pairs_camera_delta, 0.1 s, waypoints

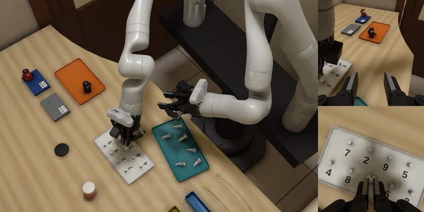R -113 115 1287, -15 74 65, -86 -42 28, 6. L 28 -18 1250, -79 -9 61, 45 -77 46, 38. Camera 2029, -2 -52 -85

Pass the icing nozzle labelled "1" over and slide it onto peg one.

R: position x=+0 y=+5 z=+8 grip=-6 | L: position x=+0 y=+0 z=+0
